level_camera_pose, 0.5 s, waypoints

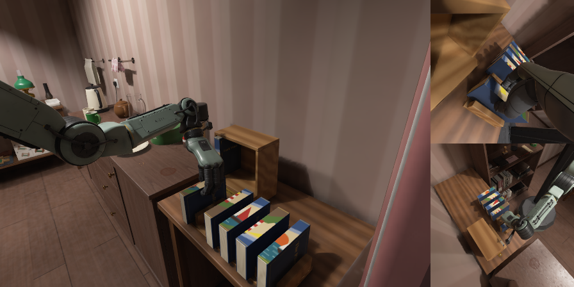R -47 439 646, -14 99 -10, 64 1 -77, 23, tips 20 34 148, 27 76 150, 5 76 149, -16 75 146. Camera 525, -2 40 91, 100 6 0
R488610412486599490564501423023t500500500i500500500m500500500r500500500

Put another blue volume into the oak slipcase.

R489598413500600500566500425008t504537485i500476491m500490496r500496499
